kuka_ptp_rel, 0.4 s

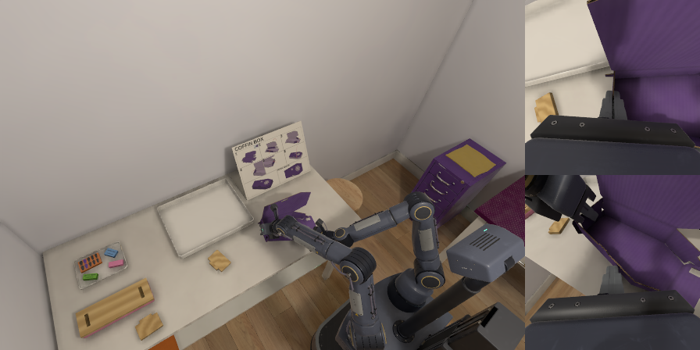R joints -31 39 14 103 77 -25 103, 517 136 64, 69 43 -59, 43 -89 -14, 0. L joints -35 36 -48 81 10 37 146, 638 240 88, 55 5 -83, -32 -91 -27, 1. Torso joints 291. Base. Camera 93 715 1319, 50 -41 -76, -61 -79 3

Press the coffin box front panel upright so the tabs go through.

R: PTP_REL {A1 -0.60, A2 -2.02, A3 0.74, A4 3.19, A5 -1.09, A6 -1.25, A7 2.45}
L: PTP_REL {A1 1.17, A2 -0.43, A3 1.03, A4 -0.64, A5 0.78, A6 1.21, A7 -0.56}
L: GRIP(0.4)
